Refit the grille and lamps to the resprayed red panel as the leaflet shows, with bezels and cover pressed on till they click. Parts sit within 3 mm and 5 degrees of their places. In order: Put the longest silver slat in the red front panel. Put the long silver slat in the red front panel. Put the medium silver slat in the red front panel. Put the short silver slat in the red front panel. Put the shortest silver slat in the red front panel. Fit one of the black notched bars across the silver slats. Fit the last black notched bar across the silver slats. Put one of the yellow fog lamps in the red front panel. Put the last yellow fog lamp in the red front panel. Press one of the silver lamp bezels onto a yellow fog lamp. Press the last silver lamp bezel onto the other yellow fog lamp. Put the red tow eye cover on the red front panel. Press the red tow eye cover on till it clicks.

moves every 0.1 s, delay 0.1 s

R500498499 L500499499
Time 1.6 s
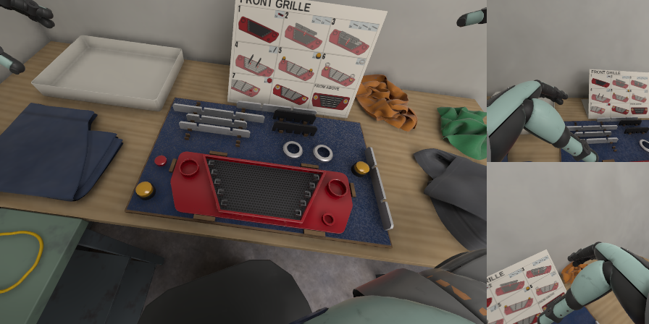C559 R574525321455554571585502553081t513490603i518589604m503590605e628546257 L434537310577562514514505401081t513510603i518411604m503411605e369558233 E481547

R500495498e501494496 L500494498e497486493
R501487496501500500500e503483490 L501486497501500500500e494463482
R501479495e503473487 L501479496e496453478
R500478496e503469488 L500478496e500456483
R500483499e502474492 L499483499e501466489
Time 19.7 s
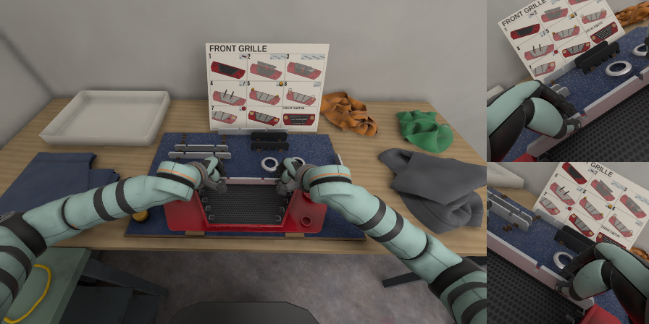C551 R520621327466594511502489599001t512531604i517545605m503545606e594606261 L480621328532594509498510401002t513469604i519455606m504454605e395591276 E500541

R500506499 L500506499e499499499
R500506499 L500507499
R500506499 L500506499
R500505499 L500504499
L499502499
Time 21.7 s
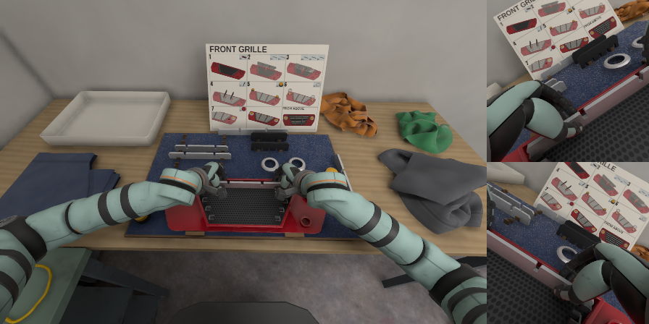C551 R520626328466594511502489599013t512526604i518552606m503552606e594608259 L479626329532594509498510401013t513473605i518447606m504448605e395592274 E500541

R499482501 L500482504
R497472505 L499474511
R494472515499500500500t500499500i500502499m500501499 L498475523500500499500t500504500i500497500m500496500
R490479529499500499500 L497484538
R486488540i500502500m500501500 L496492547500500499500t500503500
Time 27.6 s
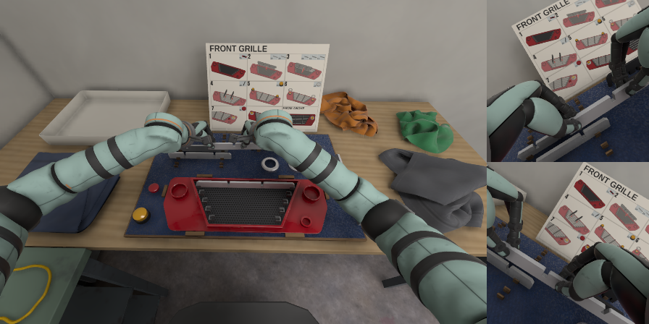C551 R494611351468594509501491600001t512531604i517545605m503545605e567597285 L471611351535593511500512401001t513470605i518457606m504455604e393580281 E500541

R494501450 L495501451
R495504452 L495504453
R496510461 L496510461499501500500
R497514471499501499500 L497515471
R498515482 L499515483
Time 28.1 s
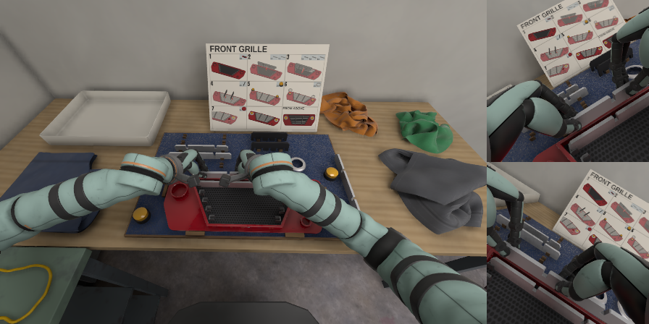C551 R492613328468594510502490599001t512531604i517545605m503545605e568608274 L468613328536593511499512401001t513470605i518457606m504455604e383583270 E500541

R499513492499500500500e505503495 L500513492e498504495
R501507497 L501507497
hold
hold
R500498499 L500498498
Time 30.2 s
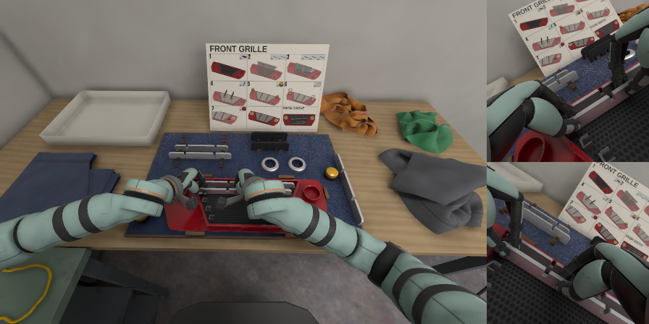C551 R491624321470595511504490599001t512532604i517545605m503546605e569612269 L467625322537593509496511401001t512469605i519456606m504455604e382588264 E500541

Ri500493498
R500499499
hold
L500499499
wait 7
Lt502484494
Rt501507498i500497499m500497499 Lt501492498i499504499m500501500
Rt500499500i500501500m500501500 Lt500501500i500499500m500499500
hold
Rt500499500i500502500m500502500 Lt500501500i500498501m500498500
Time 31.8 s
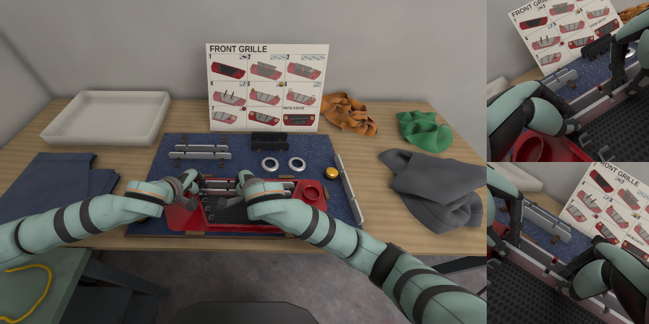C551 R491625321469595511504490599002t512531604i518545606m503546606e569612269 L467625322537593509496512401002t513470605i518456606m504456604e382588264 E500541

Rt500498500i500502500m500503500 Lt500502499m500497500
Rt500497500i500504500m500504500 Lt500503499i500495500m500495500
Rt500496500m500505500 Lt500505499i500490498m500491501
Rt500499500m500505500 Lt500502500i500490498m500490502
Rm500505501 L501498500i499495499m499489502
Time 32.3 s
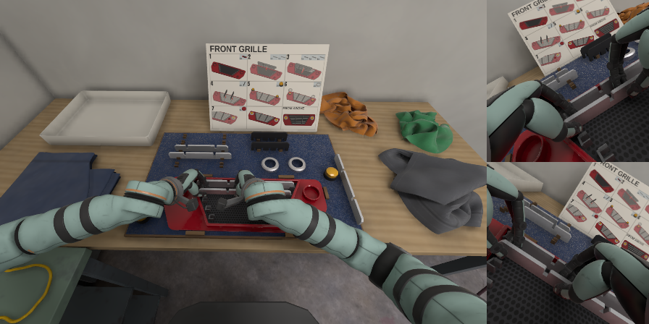C551 R491625321470595511504490599009t512527604i518550606m503549605e569612269 L467625322537593509496512401010t513474604i518451606m504453603e382588264 E500541

Rm500505501 Lt500499500i499500500m499489502
R501496500 L501495502t500499500i500503500m499489502
R501490500m500504501 L500491502m499488503
R504481501500498500500 L500481501
R510472501500495500500i500501500m500501500 L500469499500501500500t500502500i500499500m499492502
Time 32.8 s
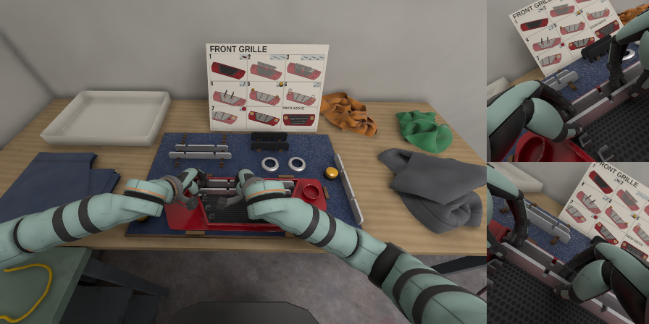C551 R491624321469595511504490599012t512527604i518551606m503553605e569612270 L467624322537593509496512401015t513474604i518447605m503446604e382588265 E500541

R519475501500490500500t500496500i500505500m500502500 L498466494500504501500t500508500i500492500m500495500
R528486501500485500500 L494470488500508502500m501500499
R533494502500483500500 L493480487500509502500m501503499
R534497503501482499500e548478496 L495490490499507501500
R533498503501482500500 L497497494499504500500
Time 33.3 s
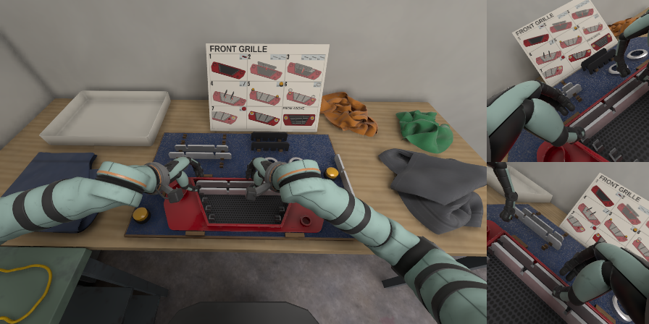C551 R502614322468595504483490598019t512524604i518555606m503556606e583606271 L465609318536593506486512402030t513481604i518440605m503437605e376576265 E500541

R533499504500482500500
R534499504500482500500
R534498503500482500500
R533498503500482500500
R533499503500482500500e519483492
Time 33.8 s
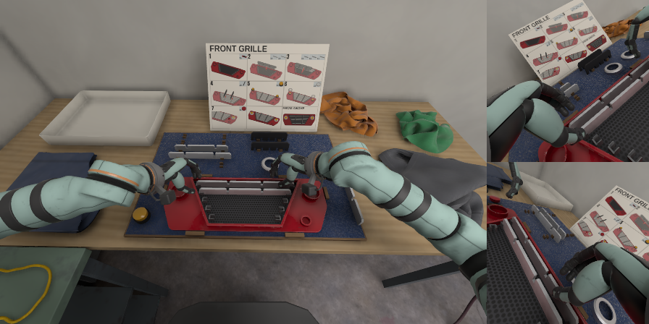C551 R520614324469595494450489586020t512523604i518556606m503556606e604593265 L464609317536593504483511402030t512482604i518439605m504439605e375574264 E500541

R533499503500482499500e514486493
R532499503500482499500 L500498499
R532498503500482500500
R532498503500482500500
R532499503500482499500
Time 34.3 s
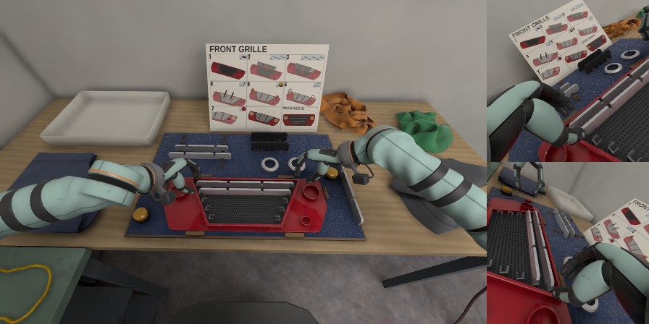C551 R539614326473595485424489564020t512523604i518556606m503556606e613585262 L464609317536593504483511402030t512482604i518439605m504439605e375574264 E500541

R532498503501482499500
R531498503501481500500
R531499502500481500500
R532499502500482499500
R532499502500482498500
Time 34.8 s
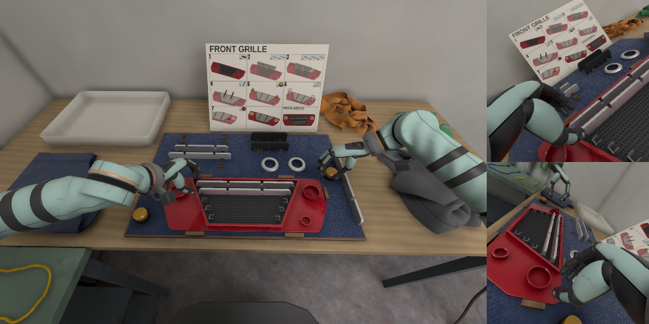C551 R557614328480595477407488534020t512523604i518556606m503556606e613581264 L464609317536593504483511402030t512482604i518439605m504439605e375574264 E500541

R530502502500483498500
R527505502500484499500
R520508501500488499500
R510511500500494498500
R503509499500497498500
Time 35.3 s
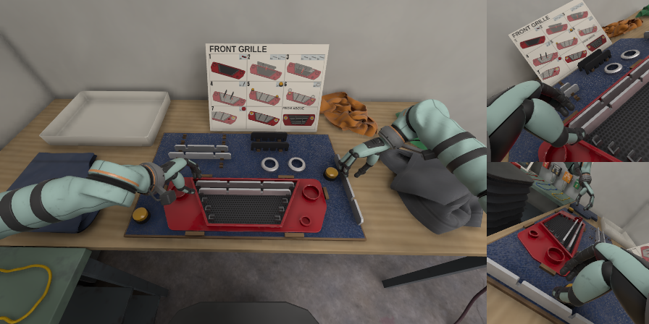C551 R572617329487596473401488505020t512523604i518556606m503556606e610577271 L464609317536593504483511402030t512482604i518439605m504439605e375574264 E500541

hold
R500499499
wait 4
R499498499
hold
hold
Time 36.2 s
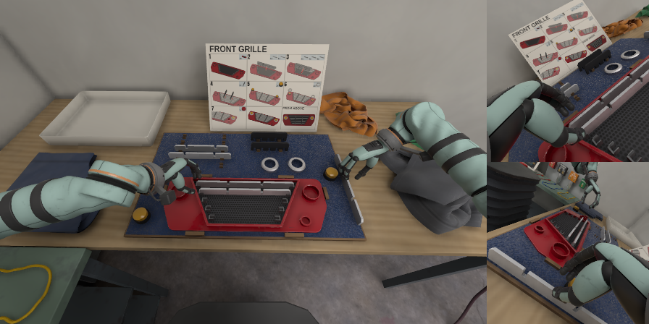C551 R574619329490596473401490502020t512523604i518556606m503556606e609578272 L464609317536593504483511402030t512482604i518439605m504439605e375574264 E500541

R499502500
R499507500
R499511500500499500500
R499513501t501503500i500496500m500496500
R499512500t501506500i500494500m500494500
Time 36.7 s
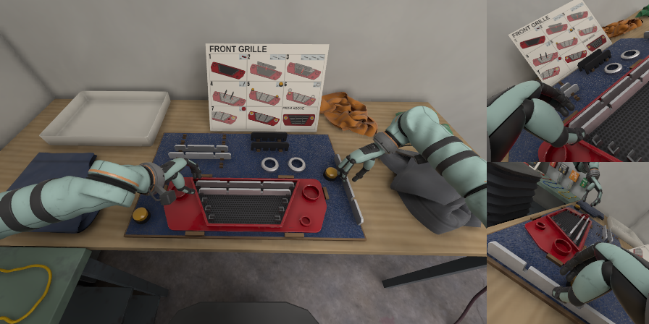C551 R573624330490596473401490502020t512523604i518556606m503556606e608579272 L464609317536593504483511402030t512482604i518439605m504439605e375574264 E500541

R499508499i500494500m500494500
R500503499t500505500i500493499m500493499
Rt500504500i500493499m500494499
Rt500504500i500494500m500494500
Rt499500500i500498500m500495500
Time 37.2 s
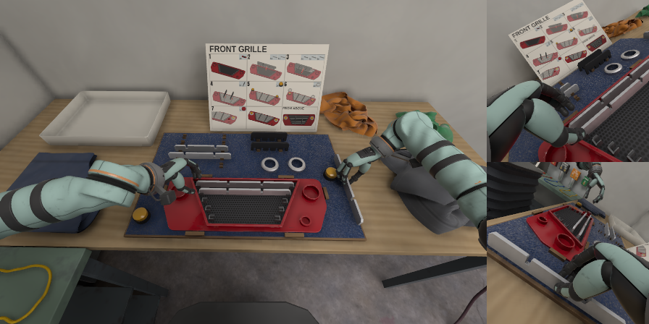C551 R573627330490596473401490502004t513530605i518546605m503547605e606581273 L464609317536593504483511402030t512482604i518439605m504439605e375574264 E500541

Rt500503499m500500499
Rt501508497i499497498m501499498
Rt501511496i499495497
Rm500498499
Ri500494498m500497499
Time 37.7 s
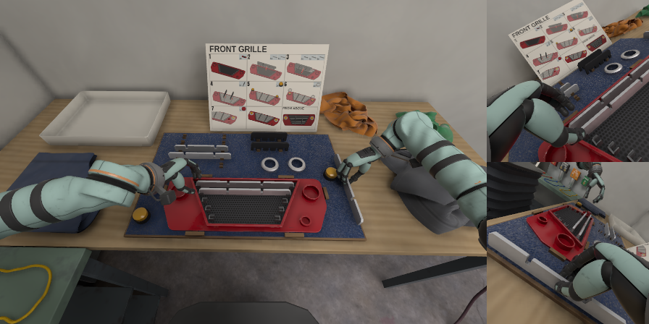C551 R573627330490596473401490502002t513531604i517546605m504546605e606581273 L464609317536593504483511402030t512482604i518439605m504439605e375574264 E500541

Rt501508498m500496499
R500492499
R500484499
R498476498
R495471498500502500500
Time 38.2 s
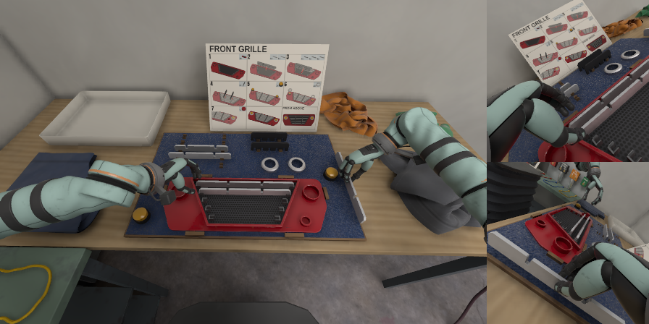C551 R573623330490596473400490502002t513531605i518545605m504546605e607580272 L464609317536593504483511402030t512482604i518439605m504439605e375574264 E500541

R488474496500507501500
R481480495500511501500
R475488494500515500500
R471495493500518500500
R469498492500519501500
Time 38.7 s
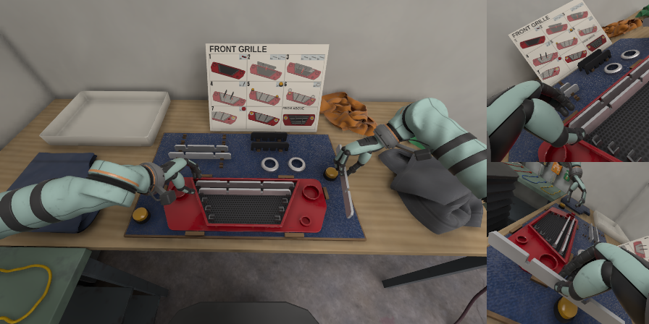C551 R564613328486596475403491521002t513531605i518545605m504546605e612577268 L464609317536593504483511402030t512482604i518439605m504439605e375574264 E500541

R468499492500519501500
R469499492500519501500e502511488
R469499492500520501500
R469499492501520501500
R469499492501519500500
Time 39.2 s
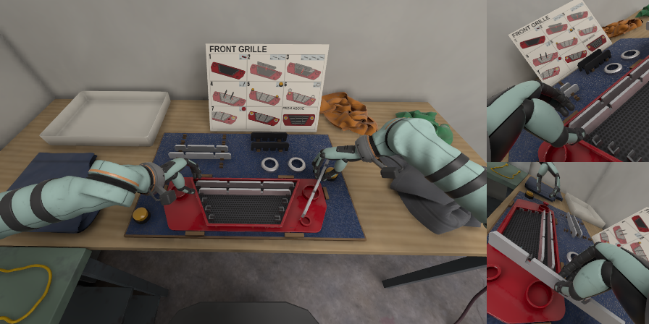C551 R546613325477596482417490555002t513531605i518545605m504546605e615581261 L464609317536593504483511402030t512482604i518439605m504439605e375574264 E500541

R469499492500518500500
R468499493500519501500
R468499493501519501500e489514506
R468499492501519500500e484518508
R468499491500519500500e480520511
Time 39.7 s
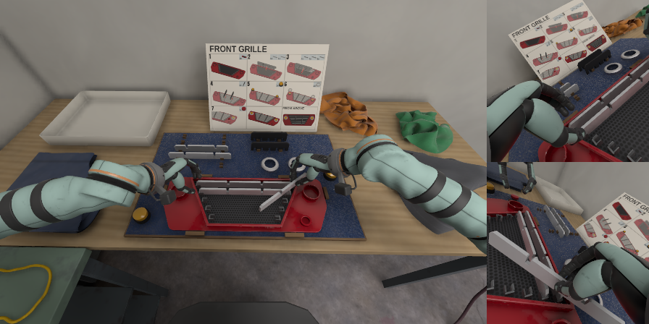C551 R529613321473596492442490581002t513531605i518545605m504545605e613585261 L464609317536593504483511402030t512482604i518439605m504439605e375574264 E500541

R469498492500519500500e475521513
R469498492500519500500
R468498492500519501500
R468499492501519501500
R469499493501519500500
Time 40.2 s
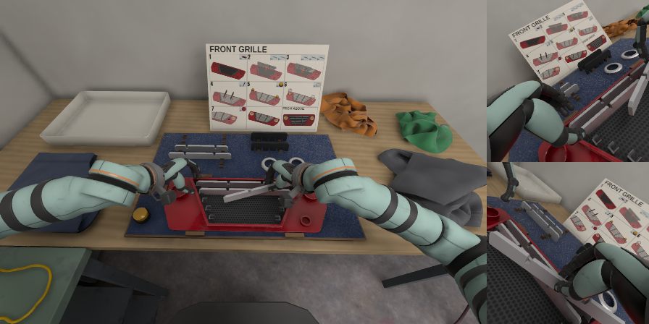C551 R511613318471596502474490596002t513531605i518545605m504545605e598597268 L464609317536593504483511402030t512482604i518439605m504439605e375574264 E500541

R472501493500517500500
R476503493500514500500
R483507495500510500500
R491509497500506500500
R497505497
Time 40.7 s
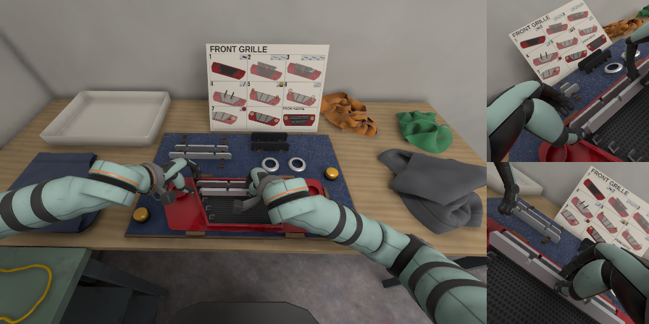C551 R499616315473596510500490599002t513531605i518545605m504545605e578607272 L464609317536593504483511402030t512482604i518439605m504439605e375574264 E500541

hold
hold
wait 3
R502499500
hold
hold
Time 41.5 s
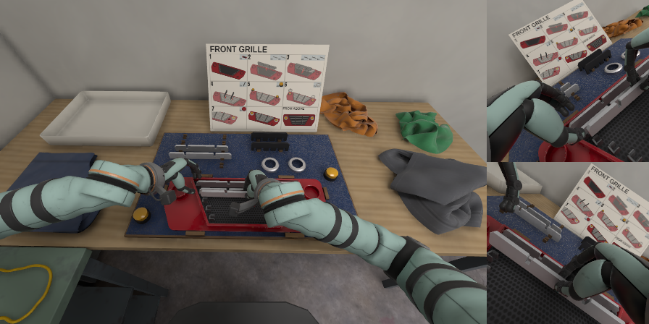C551 R498617315473596510501490599002t513531605i518545605m504545605e576608271 L464609317536593504483511402030t512482604i518439605m504439605e375574264 E500541

hold
L505500498500498500500
L510503497500496500500
L516505497500493501500
L520507496500491501500
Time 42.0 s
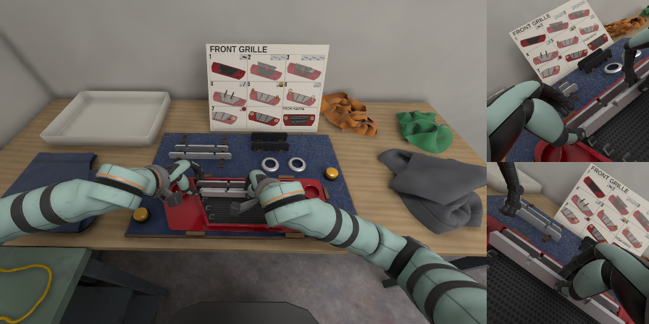C551 R498617315473596510501490599002t513531605i518545605m504545605e577608271 L467610317535593505487510401030t512482604i518439605m504439605e377577265 E500541

L518509496501492500500
L512511497501494500500t500497500i500502500m500503500
L506512498t500494500i500504500m500505500
L502510498t500495500m500505500
L500505498t500495500i500504500m500505500
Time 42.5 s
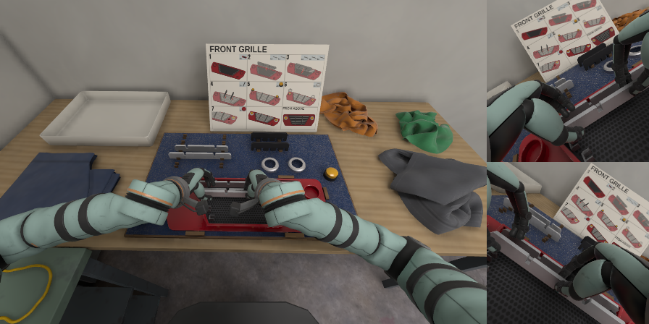C551 R498617315473596510501490599002t513531605i518545605m504545605e576608271 L473616316534593510498511401025t513479604i518441605m504442605e386588269 E500541

L500501499t500496500i500504500m500505500
Li500504500m500505500
Lt500496500i500504500m500505500
Lt500496500i500504500m500505500
Lt500496500i500504500m500505500
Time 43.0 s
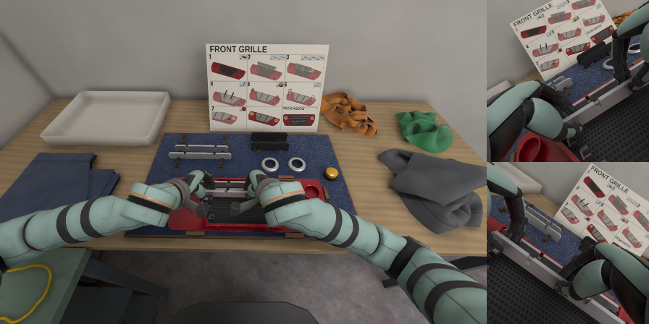C551 R498617315473596510501490599002t513531605i518545605m504545605e576608271 L473618316534593510498511401011t513473604i518448605m504450605e386589268 E500541

Lt500496500i500504500m500505500
Lt500496500i500504500m500505500
Lt500501500i500504500m500501499
Li500505500m500500499
R500500499 L501500499t500500499i500505500
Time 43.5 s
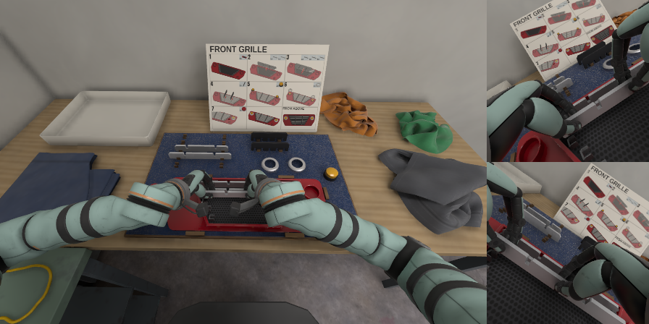C551 R498617315473596510501490599002t513531605i518545605m504545605e577608271 L473618316534593510498511401004t513471605i518453605m504454606e386589268 E500541

R500502499501501499500 L501502499t500496499i499502500m500501500
R501503499 L501503499t501491498i499502499m500503500
R501503499500500500500 L501503499500499500500t501488497i499504498m500504499
R501502499 Lt501490497i500505497
Lt501490497i500506497m500504498
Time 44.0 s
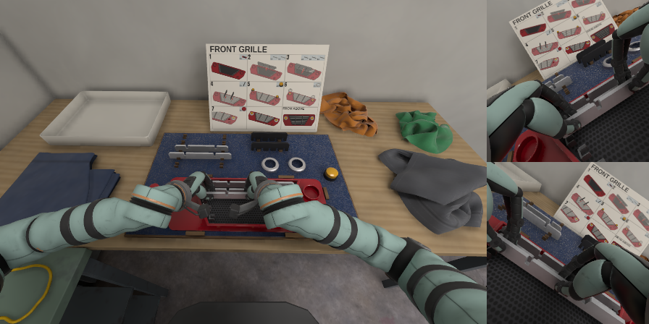C551 R498619315474596511502489599002t513531605i518545605m504545605e577609270 L473620316534593510499511401002t513469604i518454606m503455606e386590267 E500541

hold
R500498499
hold
hold
R500498499
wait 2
R500501499 L500502499e499497502
R500504498 L500505499500501500500e498498500
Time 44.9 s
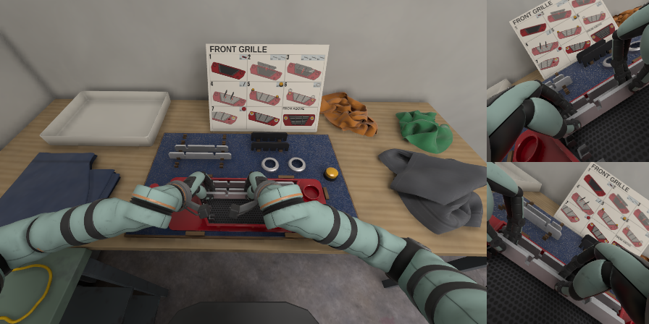C551 R498619315473596511502489599002t513531605i518545605m504546605e577609270 L473620316534593510499511401002t513469605i518455605m503455606e386590267 E500541

R500506499 L501505499
R500506499499501500500 L501506499
R500506499 L500507499499500499500
R500506499i499496498m500496497 L500506499
R500506499 L501505499500500500500
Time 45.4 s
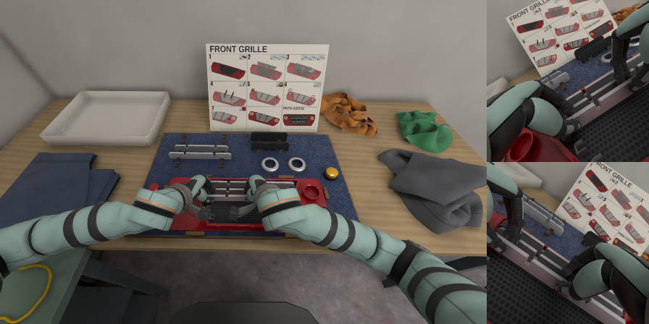C551 R498623315474596510503490599002t513531605i518545605m504546605e577610269 L473623316534593509498511401002t513469605i518455605m503455606e386591266 E500541

R501504499e504498502 L501504499
R501501499 L501502499
hold
R500499499
hold
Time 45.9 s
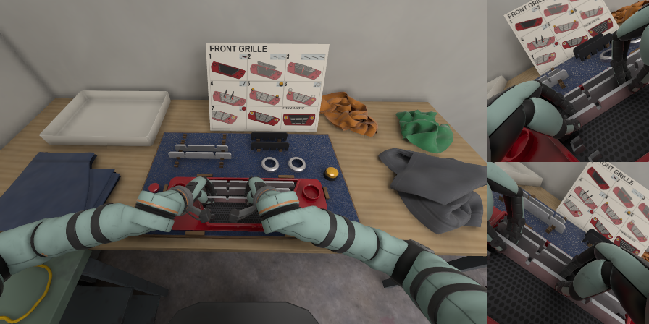C551 R498625315474596510503490599002t513531605i517545605m503546605e578609269 L473626316535593509498511401002t513469604i518455605m503455605e386592266 E500541

Rt501507498i500497499m500497499 Lt501493498i499504499
Rt500502500i500499500m500499500 Lt500498499i500501499m500501499
Rt500499500i500501500m500501500 Lt500501500i500499500m500499500
Rt500499500i500501500m500501500 Lt500501500i500499500m500498500
Rt500498500i500502500m500502500 Lt500502500i500498500m500497500
Rt500497500i500502500m500503500 L500500500t500502500i500498500m500497500
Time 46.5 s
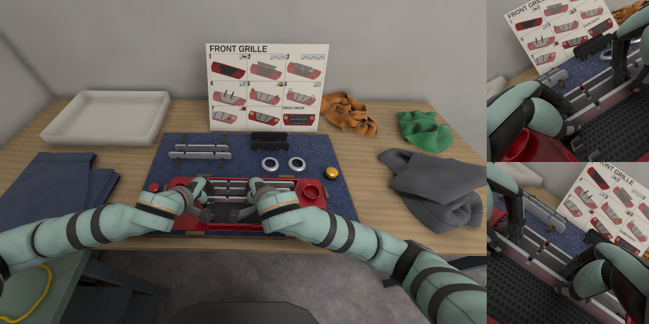C551 R498625315474596510503490599005t512530605i517547605m503547605e578609269 L473626316535593509498511401004t512470605i518453605m503454605e386592266 E500541

Rt500496500i500503500m500504500 Lt500504500i500496500m500494500
Rt500497500m500505500 Lt500502500m500493501
Rm500505500 Lm500493501
Lm500493501
R500498501m500505501 L500498501m500492502
R500493501m500506502 L500494502
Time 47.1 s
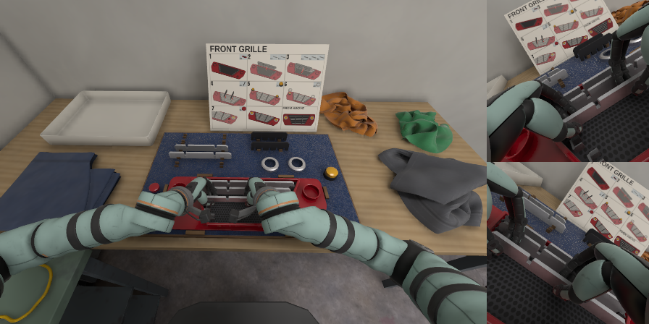C551 R498625315474596510503490599011t512526605i517550605m503548603e578609270 L473626316535593509498511401010t512473605i518449605m503453604e386592266 E500541

R500486502 L500488503m499492502
R497478507 L497479505m499492502
R492473515t500498500i500503500m500502500 L493473509t500502500i500498500m499493501
R485478527501499501500t500497500i500505500e484484523 L485478519500500501500t500504500i500496500m500498499
R479488538501499502500m500501500e484480526 L477486530m501500499
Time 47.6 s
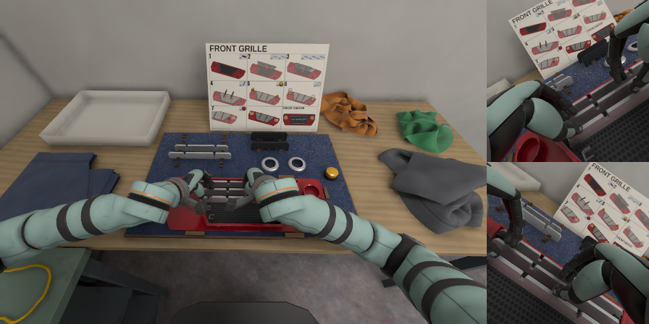C551 R497618317473596510503490599014t512526605i517550605m503554605e573608273 L472619317535593509498510401014t512473605i518449605m503444606e384587268 E500541

R477495543501499502500e482480525 L474492536500500501500
R477498545501499502500 L473497537501499501500m500501500
R477498545501499503500 L472497538501499501500m500501500
R477499544501500503500 L472498537
R480502540502500503500 L473498537501499501500
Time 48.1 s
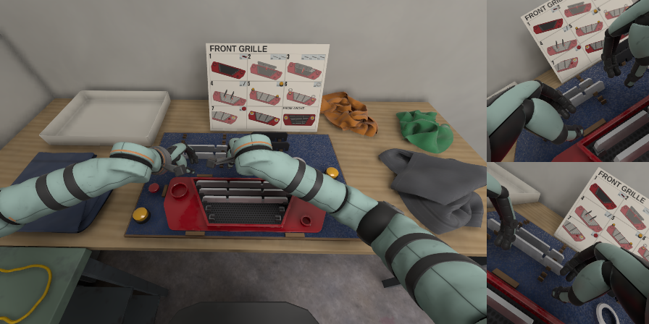C551 R483615342470595510501490600020t512523605i517555605m503555605e562597286 L457615337533594509498510401020t512477605i518445605m503444605e380577269 E500541

R483506533 L473500536501499502500
R490509521 L476503532
R496509510 L481507526
R500505503501500501500 L489508515
L496508506
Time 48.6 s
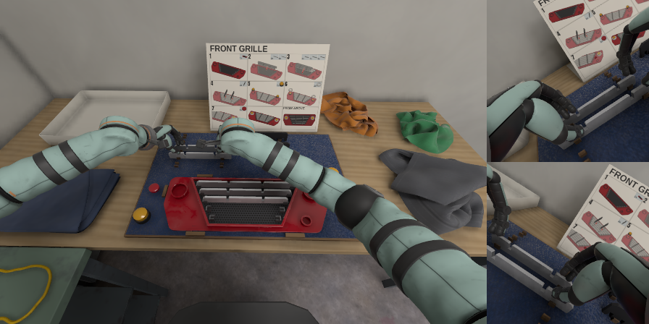C551 R475618357468594510501490599020t512523605i517555605m503555605e553591290 L444616355531595509499510401020t512477605i518445605m503444605e381573272 E500541

L499505501
hold
hold
hold
R501503499 L501502499501500501500
